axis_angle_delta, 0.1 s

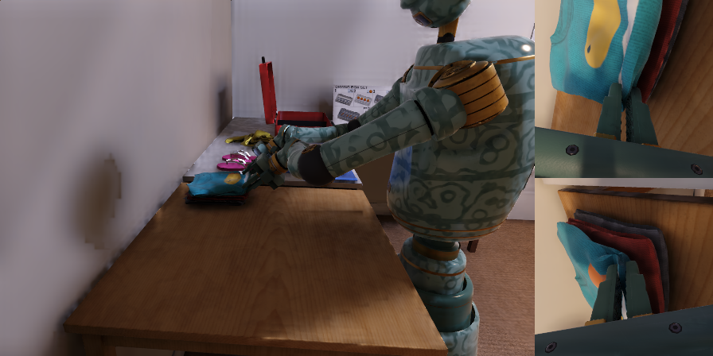R 635 -150 67, 68 31 -66, -63 -20 -75, 7. L 593 -28 65, 75 2 -66, -64 -20 -74, 7. Base. Camera 278 944 485, 23 -91 -35, -97 -25 2

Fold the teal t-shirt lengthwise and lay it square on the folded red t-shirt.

right position: -0.1 0.0 -0.3; rotation: 0.15 0.00 -0.99 0.5; gripper: 0.4
left position: 0.0 0.0 -0.2; rotation: 0.07 0.23 -0.97 0.3; gripper: 0.7
